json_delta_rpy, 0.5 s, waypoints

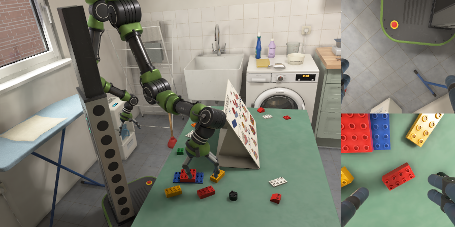R 115 -735 969, 4 -15 -99, 85 -52 11, 80, tips 0 -49 145, 12 48 146, -12 48 146. L 104 219 722, 4 0 -100, -100 0 -4, 126, tips 0 75 145, 12 -74 147, -12 -74 147. Base. Camera -292 -1399 1627, 37 81 -44, 88 -46 -11

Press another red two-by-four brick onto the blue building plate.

{"right": {"position": {"x": -0.6, "y": -17.4, "z": -41.4}, "rotation": {"roll": 8.6, "pitch": 2.2, "yaw": 24.4}, "index": {"index_x": 0.0, "index_y": 0.3, "index_z": 0.0}, "middle": {"middle_x": 0.0, "middle_y": 0.1, "middle_z": 0.0}}, "left": {"position": {"x": 0.0, "y": -0.2, "z": 0.0}, "rotation": {"roll": 0.0, "pitch": 0.1, "yaw": 0.0}, "index": {"index_x": 0.0, "index_y": -0.1, "index_z": 0.0}, "middle": {"middle_x": 0.0, "middle_y": -0.1, "middle_z": 0.0}}, "base": {"forward": -0.2, "left": -0.3, "turn_left": 0.0}}
